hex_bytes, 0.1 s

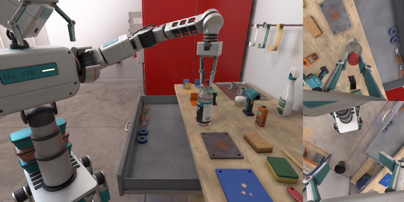R -341 43 620, 0 100 0, 73 0 68, 144. L 263 251 841, 1 100 -1, -80 1 59, 33. Camera 650, -1 39 92, 100 3 0

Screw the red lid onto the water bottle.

800800800800800800002800800800800802992FFF
